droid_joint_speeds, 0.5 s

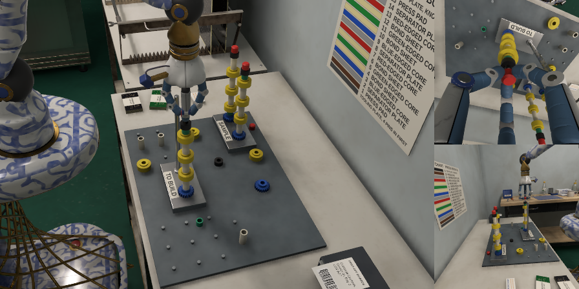R joints 5 11 -16 107 3 63 -105, 438 -134 309, 0 0 -100, 12 99 0, 14, tips 0 -12 146, 14 9 146, -15 9 146. Torso joints 509. Base. Camera 313 -898 913, 19 72 -67, 97 -22 4

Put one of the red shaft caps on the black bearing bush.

[0.01, 0.02, 0.00, 0.03, 0.01, -0.05, -0.01, 1.00, 0.000, -0.002, 0.002, -0.001, 0.003, 0.002, 0.003, -0.001, -0.001, 0.000, 0.000, 0.000, 0.000]
